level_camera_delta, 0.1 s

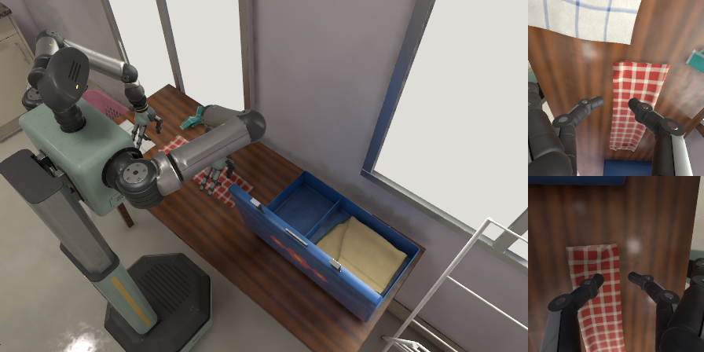R -165 1302 955, 7 98 -19, -63 -10 -77, 35, tips 0 -27 145, 23 103 129, 0 26 146, -23 102 129. L -499 1308 1210, 12 99 -9, 64 -1 77, 35, tips 0 27 145, 23 -102 129, 0 -25 146, -23 -102 129. Base. Camera 1452, 0 80 60, 100 0 0

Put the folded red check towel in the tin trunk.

R500500500500500500501t500500500i500500500m500500500r500500500 L500500500500500500518t500514504i500508506m500486503r500508506 B500500500
